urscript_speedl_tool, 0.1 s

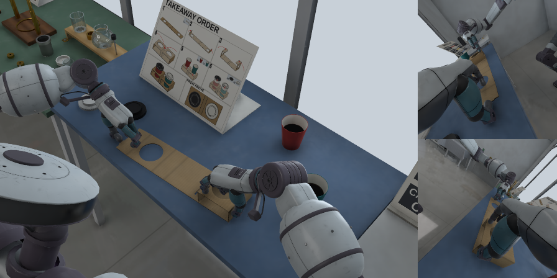R 26 1006 714, -15 98 12, -78 -20 60, 53, tips 21 8 153, 21 108 155, 9 54 93. L -258 1058 968, 22 96 -17, -75 28 60, 29, tips 23 -24 133, 24 -92 135, 8 -55 93. Base. Camera 1067, 0 73 68, 100 0 0

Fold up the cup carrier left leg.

speedl(in_tool([0.000, 0.000, 0.000, 0.00, 0.00, 0.00]), a=5) # right
rq_move(143) # right
set_thumb([0.000, 0.000, 0.000]) # right
set_index([0.000, 0.000, 0.000]) # right
set_middle([0.000, 0.000, 0.000]) # right
speedl(in_tool([0.007, -0.009, -0.007, 0.00, 0.00, 0.00]), a=5) # left
rq_move(194) # left
set_thumb([0.000, 0.000, 0.000]) # left
set_index([0.000, 0.000, 0.000]) # left
set_middle([0.000, 0.000, 0.000]) # left
set_base([0.000, 0.000, 0.00])
